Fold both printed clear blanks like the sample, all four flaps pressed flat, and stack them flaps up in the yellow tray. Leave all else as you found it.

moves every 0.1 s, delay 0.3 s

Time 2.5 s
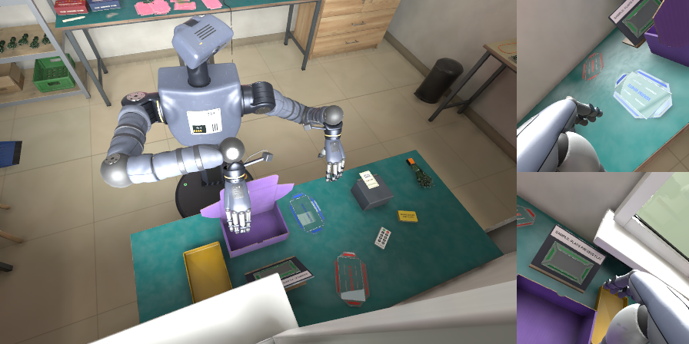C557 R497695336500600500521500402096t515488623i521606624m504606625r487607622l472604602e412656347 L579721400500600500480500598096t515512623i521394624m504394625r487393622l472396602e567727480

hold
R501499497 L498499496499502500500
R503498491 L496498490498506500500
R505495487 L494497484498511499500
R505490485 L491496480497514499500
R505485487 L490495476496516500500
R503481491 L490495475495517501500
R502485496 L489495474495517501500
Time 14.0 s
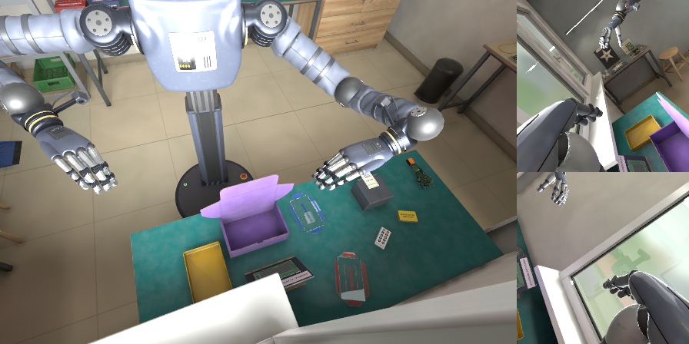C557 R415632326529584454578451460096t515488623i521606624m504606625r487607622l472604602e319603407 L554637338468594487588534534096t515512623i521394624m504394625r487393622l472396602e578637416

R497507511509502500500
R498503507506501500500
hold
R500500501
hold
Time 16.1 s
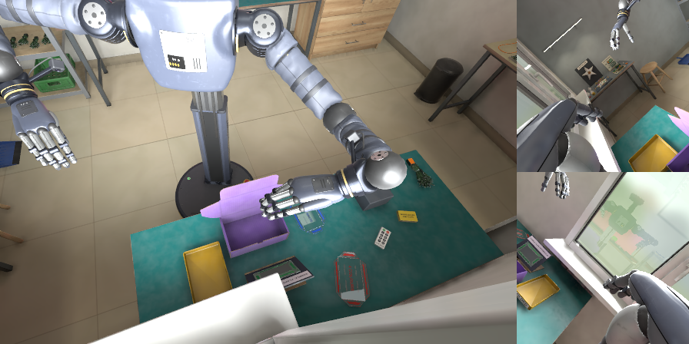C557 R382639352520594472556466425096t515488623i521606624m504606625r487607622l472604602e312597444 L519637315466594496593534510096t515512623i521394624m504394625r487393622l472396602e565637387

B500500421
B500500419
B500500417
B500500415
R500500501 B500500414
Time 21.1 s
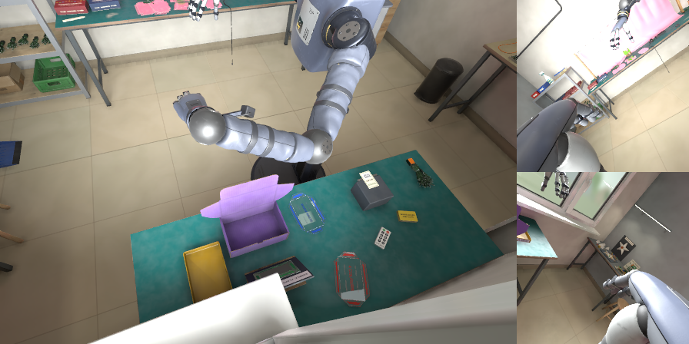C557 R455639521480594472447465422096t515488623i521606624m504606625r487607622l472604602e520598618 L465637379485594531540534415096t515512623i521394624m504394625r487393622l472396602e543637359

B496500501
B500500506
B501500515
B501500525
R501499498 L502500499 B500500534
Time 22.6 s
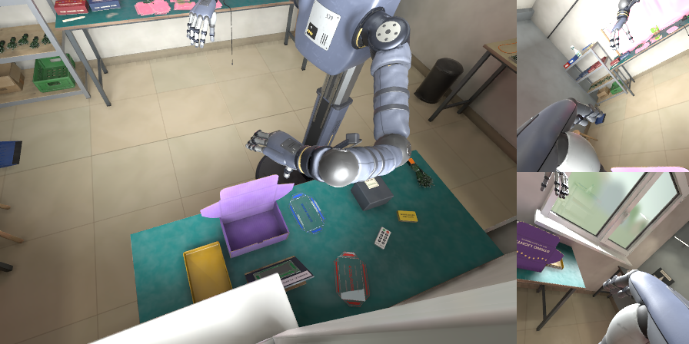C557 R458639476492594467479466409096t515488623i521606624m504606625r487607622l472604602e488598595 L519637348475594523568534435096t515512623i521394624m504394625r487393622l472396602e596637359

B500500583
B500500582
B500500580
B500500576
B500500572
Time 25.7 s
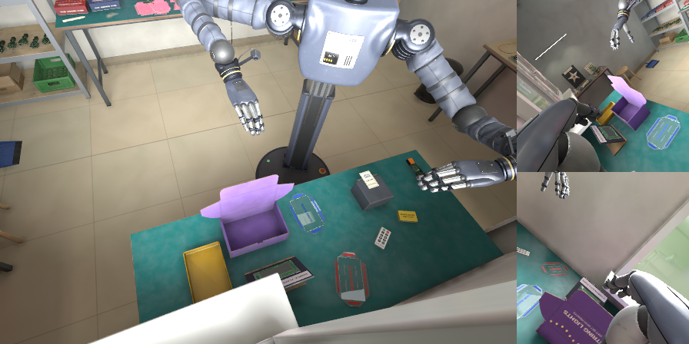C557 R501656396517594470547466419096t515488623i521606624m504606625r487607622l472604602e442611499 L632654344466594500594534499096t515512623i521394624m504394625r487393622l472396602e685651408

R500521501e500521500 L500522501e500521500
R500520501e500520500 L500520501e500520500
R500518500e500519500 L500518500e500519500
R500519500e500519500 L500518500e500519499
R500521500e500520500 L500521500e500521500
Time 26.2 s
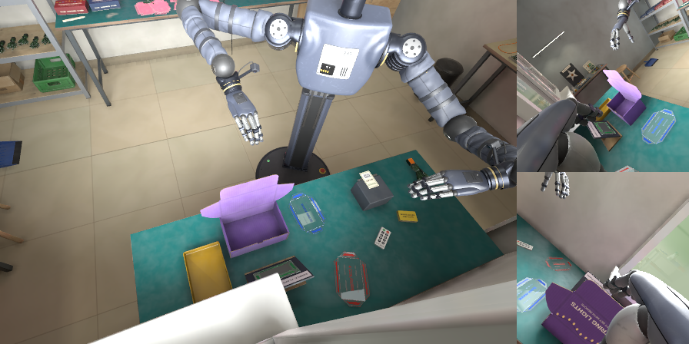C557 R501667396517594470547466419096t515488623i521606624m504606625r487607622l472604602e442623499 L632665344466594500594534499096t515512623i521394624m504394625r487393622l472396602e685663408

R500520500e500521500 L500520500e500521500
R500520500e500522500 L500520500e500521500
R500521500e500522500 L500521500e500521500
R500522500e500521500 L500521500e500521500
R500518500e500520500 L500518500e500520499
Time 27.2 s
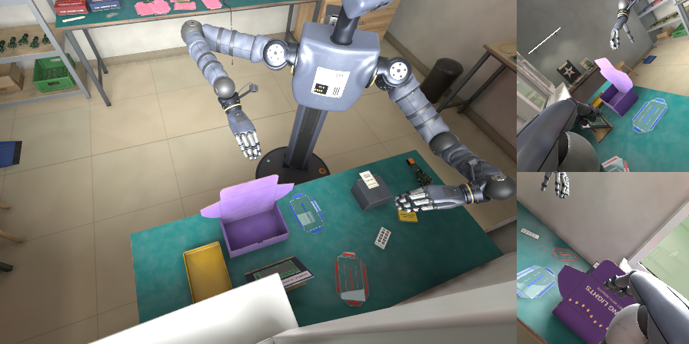C557 R501687396517594470547466419096t515488623i521606624m504606625r487607622l472604602e442645499 L632685344466594500594534499096t515512623i521394624m504394625r487393622l472396602e685684407

hold
hold
Le504496501
Le511488504
R500500500 Le516482506
Le516480506
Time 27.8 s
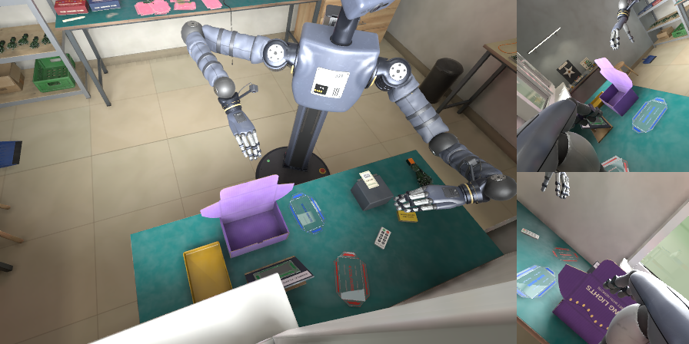C557 R501687396517594470547466419096t515488623i521606624m504606625r487607622l472604602e442646500 L632685344466594500594534499096t515512623i521394624m504394625r487393622l472396602e685685407

Le514480505
Le513480505
Le511480504
Le509481503
Le508481503
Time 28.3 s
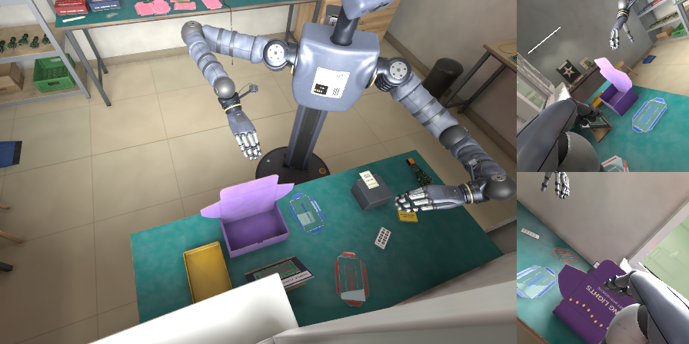C557 R501687396517594470547466419096t515488623i521606624m504606625r487607622l472604602e442646500 L632685344466594500594534499096t515512623i521394624m504394625r487393622l472396602e692676410

Le507482503
Le506482503
Le504484501
hold
hold
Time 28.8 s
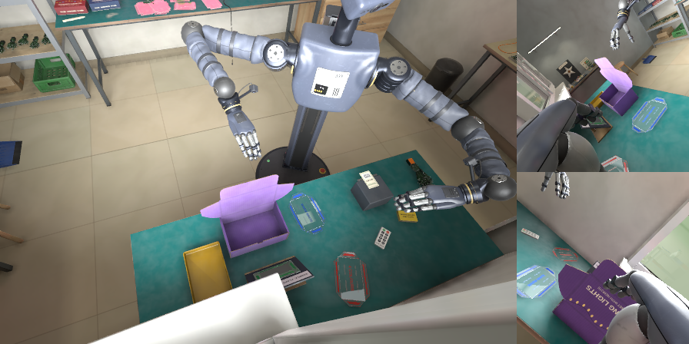C557 R501687396517594470547466419096t515488623i521606624m504606625r487607622l472604602e442646500 L632685344466594500594534499096t515512623i521394624m504394625r487393622l472396602e696666412

hold
hold
Lt517491502i501493497m500497500
Lt548461497i502480490m500484497r499493498l499498499
Lt559431479i504471482m500471491r498479491l496494496
Lt536413459i505470476m500463482r497474486l492488490
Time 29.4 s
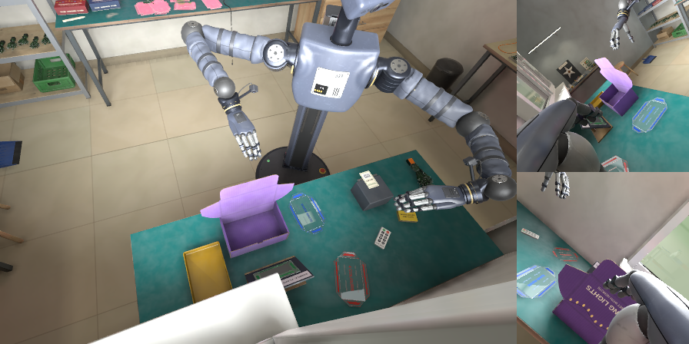C557 R501687396517594470547466419096t515488623i521606624m504606625r487607622l472604602e442646500 L632685344466594500594534499096t516512623i521394624m504394625r487393622l472396602e698662412

Lt497422456m500471481r496474481l491486488
Lt481452471m501486489r497484486l492487487
Lt483481489i500497496m501494494r499494495l496495494
Lt493498501i497507507m500505504r500501502l498498497
Lt495512509i491537523m499539520r501522515l500507506
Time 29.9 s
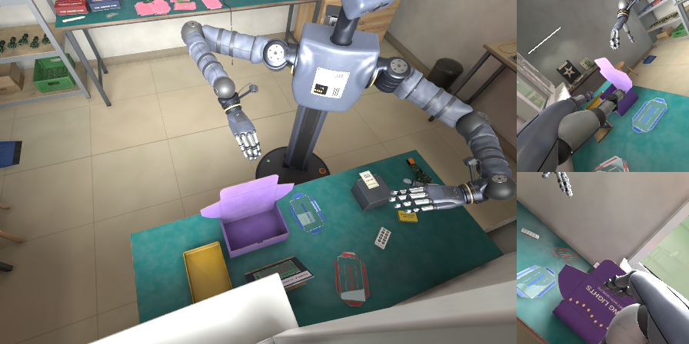C557 R501687396517594470547466419096t515488623i521606624m504606625r487607622l472604602e442646500 L632685344466594500594534499039t572409581i526361602m504351606r484362604l463383593e698662412

Lt488526512i492569525m500588508r504573513l505540515
Lt477538507i496577513m502593470r506594477l513572495
Lt468541496i499550501m502561453r506569450l515568464
Lt476531492i499521497r503527457l504536456
Lt486518495i499505499l505508475
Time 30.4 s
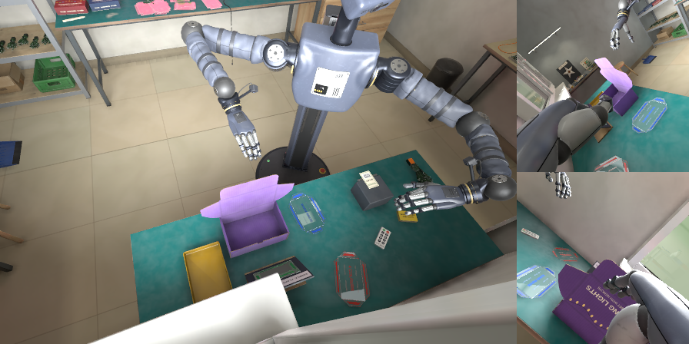C557 R501687396517594470547466419096t515488623i521606624m504606625r487607622l472604602e442646500 L632685344466594500594534499000t551417588i517412628m504418622r486412620l466408606e698662412

Lt494506497m500501494r500501493l503500494
Lt498503499i501506498r500499496l501499496
Rt517509502i501507497m500503500r500501500 Lr500499497l501499497
Rt548539497i502520490m500516497r499508497l499502499
Rt559569479i504529482m500529491r498521491l496506496 Li500502500
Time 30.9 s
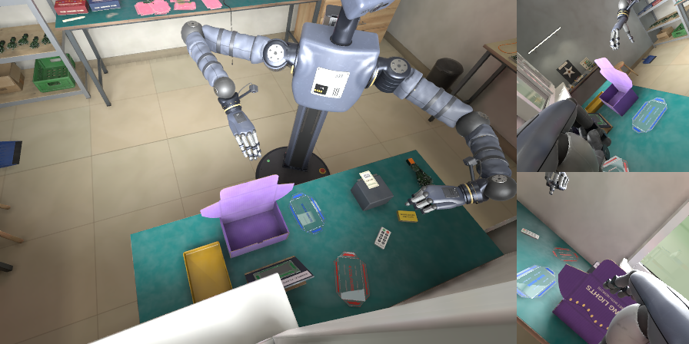C557 R501687396517594470547466419096t515488623i521606624m504606625r487607622l472604602e442646500 L632685344466594500594534499000t522455581i517447626m506456576r490460568l477462563e698662412

Rt536587459i505530476m500537482r497525486l492512490 Li500502500
Rt497578456m500529481r496526482l491514488 Li500501500
Rt481548471l492513487 Li500499500
Rt484520489i500503496r499506495l496505494
Rt493503501i497493507m500495505r500498501l498502497
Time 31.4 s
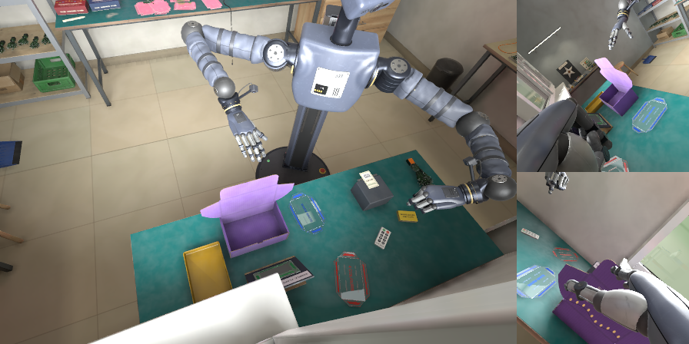C557 R501687396517594470547466419056t579568596i526637605m504643612r485630610l466612597e442646500 L632685344466594500594534499000t522456581i517453624m506456574r490460566l478461560e698662412

Rt494488509i491463523m500457522r501474516l500493506 Li500498501
Rt488474512i492431525m500410508r503431514l505460515 Li500498501
Rt477461507i496423513m502406469r506408479l513428495
Rt469458495i499450501m503441449r506431452l515432464
Rt477471492i499479497r503471456l504464456
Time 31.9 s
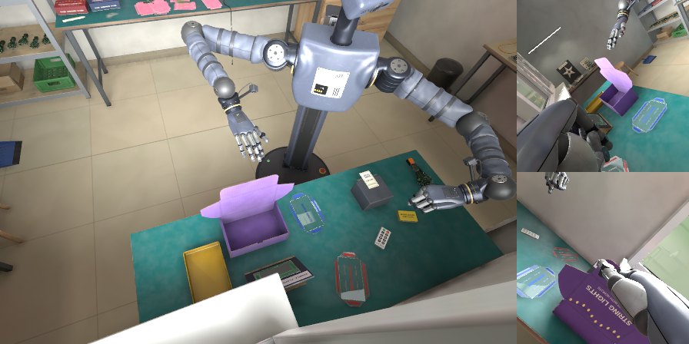C557 R501687396517594470547466419011t557594584i520617619m504623622r484624613l462613595e442646500 L632685344466594500594534499000t522456581i518454624m506456574r490460566l478461560e698662412

Ri499495499r501495480l505492475
Rr501499493l503500494
R501499498t498497499m500500499r500501495l501501496 L500500499
R506494491i500498499l501501497 L498505496500498501500
R512487481t498497500i501495499 L495510493501496501500
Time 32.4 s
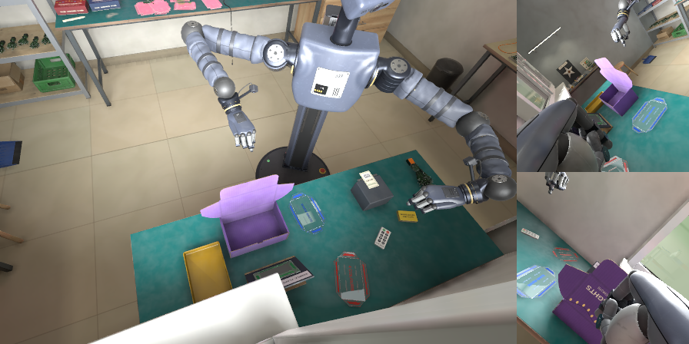C557 R501687396517594470547466419000t524548581i516554626m506544575r490540570l477538563e442646500 L632685344466594500594534499000t522456580i518452625m506456574r490460566l478461560e698662412

R517482471t498498500 L492515489502494502500
R521478465i501497499 L491518485502493502500
R524475461i500499500 L491521484502492502500e495505495
R526475460 L491521484502492502500
R531478461 L490521484502492503500
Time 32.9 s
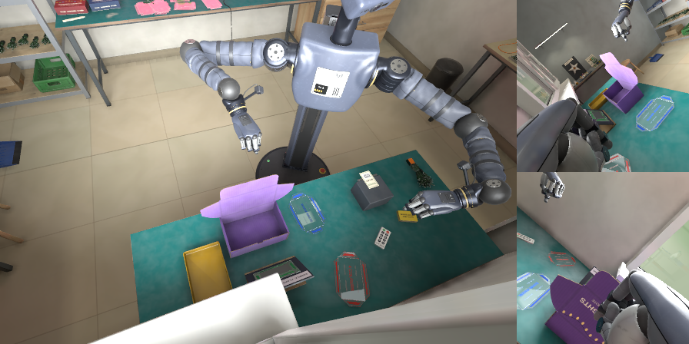C557 R506681387517594470547466419000t521544580i517549625m506544575r490541566l478539560e440657488 L630690340464593500593536506000t522456580i518452625m506456574r490460566l478461560e697663411

R535482463499501500500 L490521484501492503500
R539487465499502499500 L490520484501492503500
R542493467500502498500 L490521485501491503500
R545497470500502498500 L489521485501491503500
R547501472499503498500 L490521484501491503500
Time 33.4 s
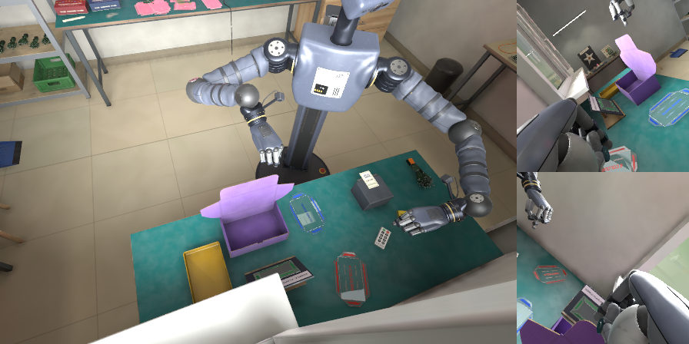C557 R522670366517594470546466418000t521544580i517548625m506544575r490541566l478539560e450672451 L624701331460592497589540521000t522456580i518452625m506456574r490460566l478461560e693668408

R546508474499503498500 L490521484502492503500
R544516477499503498500 L490521484501492503500
R540528483499503498500 L489520485501491503500e491509495
R534538489499502498500 L489520485501491503500
R528545494499502498500 L490520485501491503500
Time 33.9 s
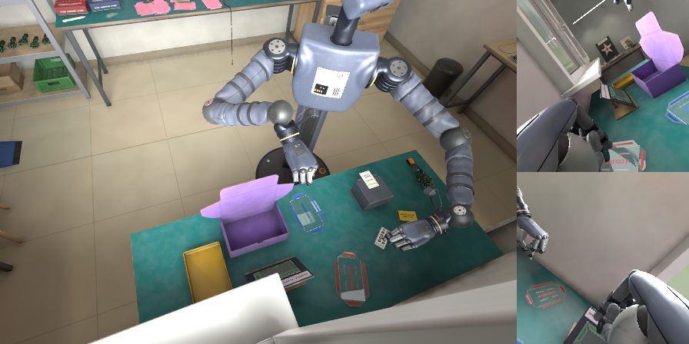C557 R547671350519593470541464416000t521544580i517548625m506544575r490541566l478539560e468674426 L619713322455589494583544536000t522456580i518452625m506456574r490460566l478461560e688674405

R524548497499502498500 L489521484500491503500
R523550498499502499500e515528505 L489521484500491503500
R524550499499502499500e516527506 L489521485501492503500
R524549499499502498500 L490520484501492503500
R523549499500502498500 L490521484500491503500
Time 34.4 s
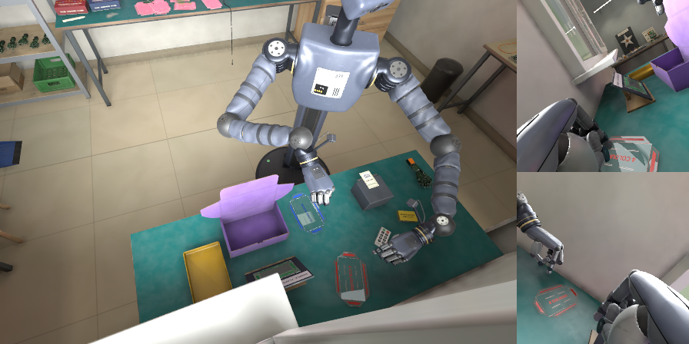C557 R564693345521592468536462415000t521544580i517548625m506544575r490541566l478539560e480687422 L613724313452587487573548549000t522456580i518452625m506456574r490460566l478461560e681681403

R523549498500502499500 L489521484500491503500
R523549498499502499500 L489521485500491503500
R522546499499502498500 L490519485500492503500
R520542499e521519509 L491518487500492502500
R516533499499502499500e517513506 L493514490500494502500
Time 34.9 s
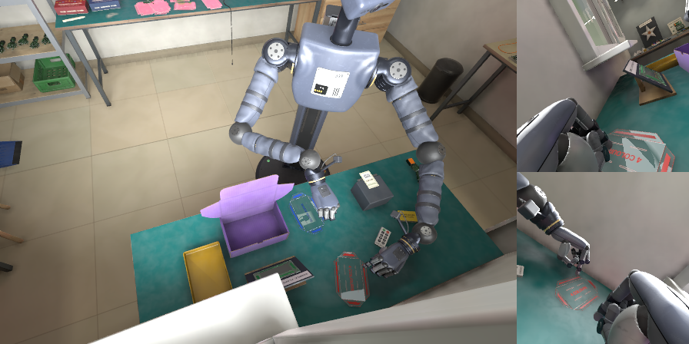C557 R576719344522592466532461414000t521544580i517548625m506544575r490541566l478539560e491702425 L607735305449584481561551560000t522456580i518452625m506456574r490460566l478461560e671689400

R511524500e513510505 L495510493499496501500
R506513500 L497505496499497501500
L499502499500499500500
hold
hold
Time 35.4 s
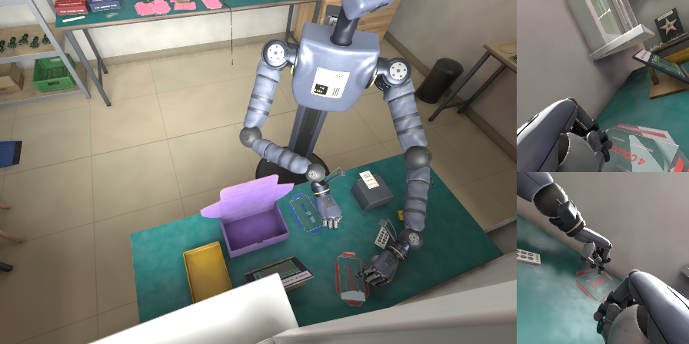C557 R585738344522591465529459413000t521544580i517548625m506544575r490541566l478539560e502711429 L603743299448582475552553567000t522456580i518452625m506456574r490460566l478461560e661694398

hold
hold
L500509501
L499517501
L498517501
L499511501
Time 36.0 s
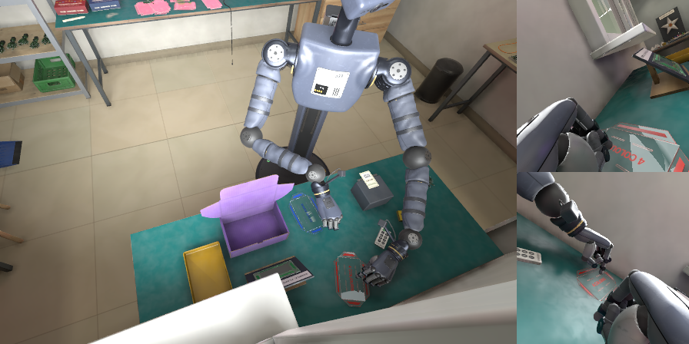C557 R585738344522591465529459413000t521544580i517548625m506544575r490541566l478539560e502712430 L603743299448582475552553567000t522456580i518452625m506456574r490460566l478461560e661694398

L501505506500499500500
L503504514i499500500
L504503525500498500500
L506503534500497500500
L506503540i500504499e543501528
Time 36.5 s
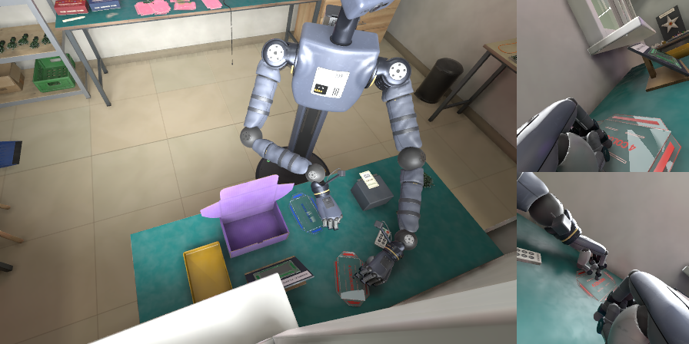C557 R585738344522591465529459413000t521544580i517548625m506544575r490541566l478539560e502712430 L603749301448582475551553567000t522456580i517451625m506456574r490460566l478461560e657697399

L505503540501498500500
L503503531i501505498
L502503520i501506498
L501503510500506500500i501505498
L501503503500511499500i500503499
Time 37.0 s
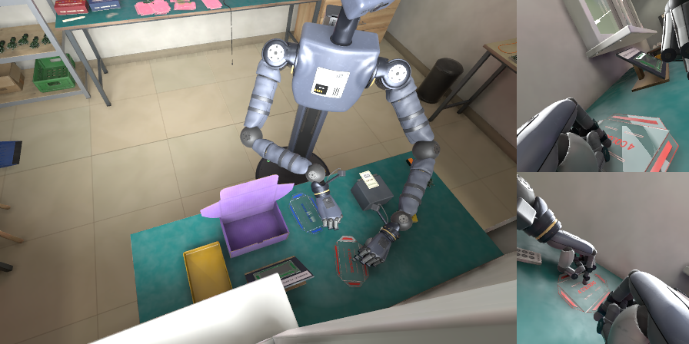C557 R585738344522591465529459413000t521544580i517548625m506544575r490541566l478539560e502712430 L606749318449582472548554569000t522456580i517449626m506456574r490460566l478461560e677699411

L500504499501514499500i500504499
L500504499501515500500i500503499
L500504499501515500500i501505498
L500504500501514500500
L501503507i500502499
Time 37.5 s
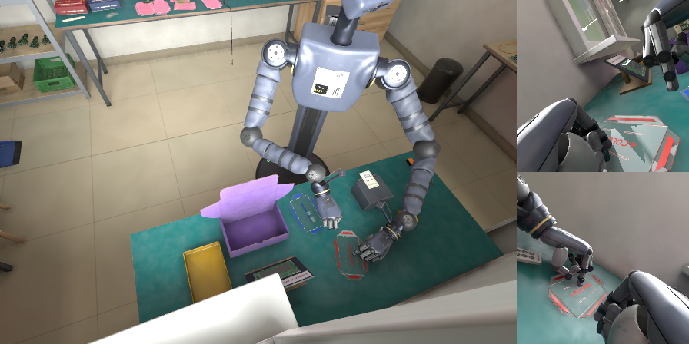C557 R585738344522591465529459413000t521544580i517548625m506544575r490541566l478539560e502712430 L606749321446582480559554561000t522456580i517452625m506456574r490460566l478461560e679699413

L502503515i500502499
L505504526500499499500e525499519
L505504536500498499500e532498526
L506504541500498499500e532497530
L505504540501498500500e527499530
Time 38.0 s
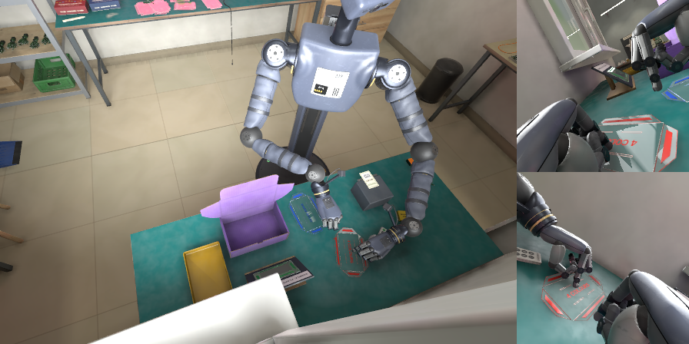C557 R585738344523591465529459413000t521544580i517548625m506544575r490541566l478539560e502712430 L606749325443582488567554552000t521457580i518454624m506456574r490460566l478461560e675699410

L504504531e518501524
L502503520501499499500i500501500e510501515
L500503510504501495500
R500503500 L498503503507503491500
R500516499 L497506500508503488500i500501500
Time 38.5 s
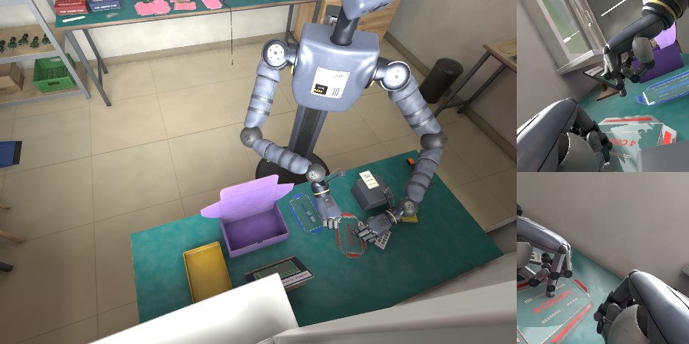C557 R585738344522591465529459413000t521544580i517548625m506544575r490541566l478539560e502712430 L609749342444582486565553554000t521457581i518454624m506456574r490460566l478461560e690698424

R500528499 L498510500507503488500
R500522500 L500511501505502492500
R500509499 L501512502
Li500499500
hold
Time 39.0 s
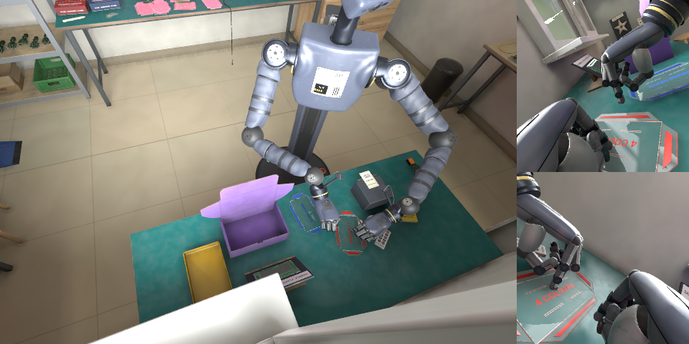C557 R585745344522591465529459413000t521544580i517548625m506544575r490541566l478539560e504714432 L609748343457590496574538556000t522456580i517454624m506456574r490460566l478461560e691690418

R500501499 Li500501500
Li499499501
R499502498
R500502497 Li499500500
Li500499500
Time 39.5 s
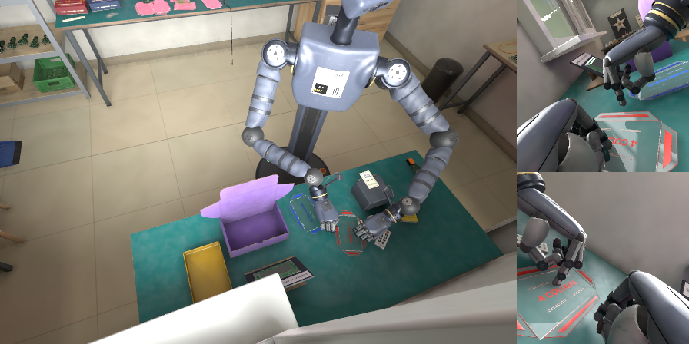C557 R585746344523591465529459413000t521544580i517548625m506544575r490541566l478539560e504714432 L609748343458591496574537556000t522456580i517453624m506456574r490460566l478461560e691689417

hold
hold
hold
R501507497501501500500 Li499498501
R502512496
R505509497500501500500
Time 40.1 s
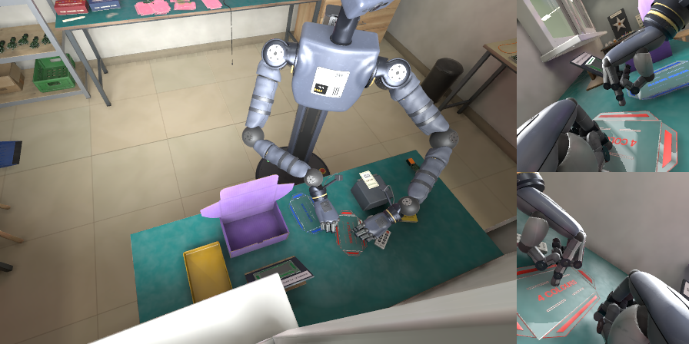C557 R585746344522591465529459413000t521544580i517548625m506544575r490541566l478539560e504714432 L609749343458591496574536556000t522456581i518454624m506456574r490460566l478461560e691689417

R507503497
R507503498
R505502498
R503501498
R503499498 Li499498500
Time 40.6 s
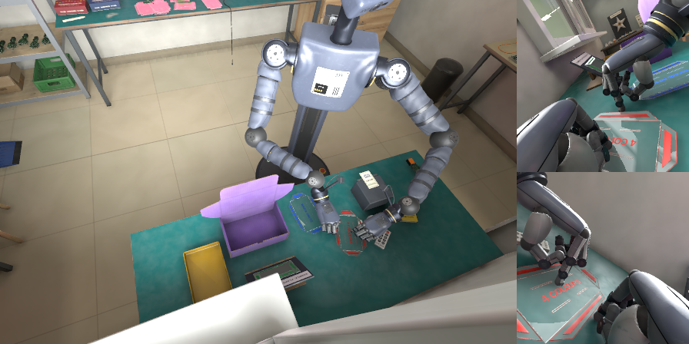C557 R587749343522591464528459413000t521544580i517548625m506544575r490541566l478539560e507715433 L609748343458591496574536556000t522456581i517453624m506456574r490460566l478461560e691689417

R504497499
R506496499 Li499497501
R507496499502500499500
R508497499503499498500
R509500500505499498500
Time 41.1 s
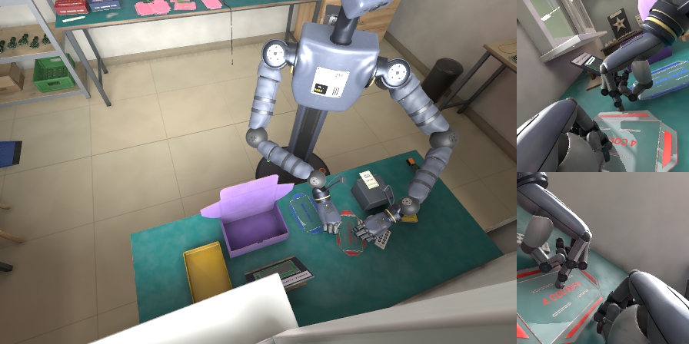C557 R588748343522591464527459413000t521544580i517547624m506544575r490541566l478539560e508715432 L609749343458591496574536556000t522456581i517454624m506456574r490460566l478461560e691689417

R510502501506499498500
R509503501505500498500
R507503499503500498500
R505505498
R502506498
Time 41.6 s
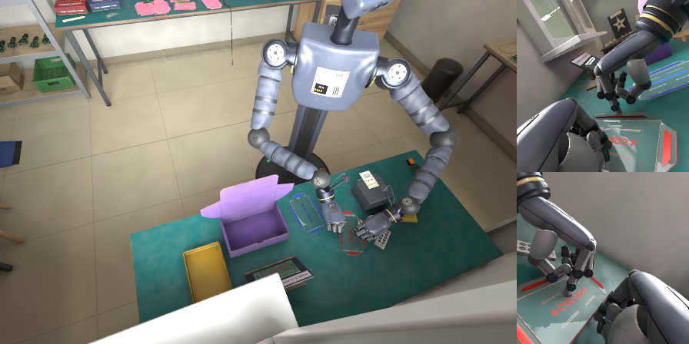C557 R592747344525592471527465410000t521544580i517548625m506544575r490541566l478539560e510714430 L609748343458591496574536556000t522456580i517452625m506456574r490460566l478461560e691689417

R500508498
R500509498e499500499
R499512498
R499514498 L500511501
R499515499 L499507501
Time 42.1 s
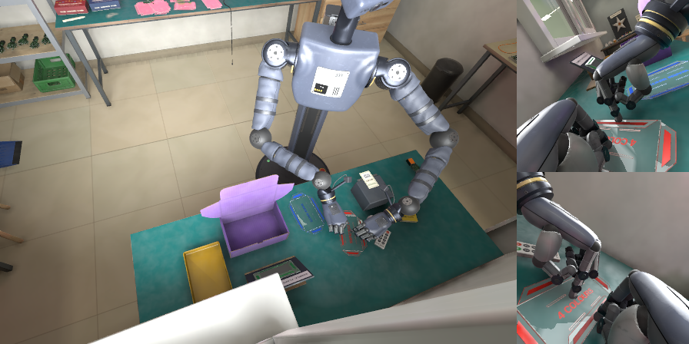C557 R594748344527592472527465410000t521544580i517548624m506544575r490541566l478539560e512714430 L609748343458591496574536556000t522456580i517452625m506456574r490460566l478461560e691689417

L499502501
L499497500
Ri499502501 L503492499i500500499
L518492497497500500500i500501499
Ri499503501 L533496495492501499500i500501500e513495515
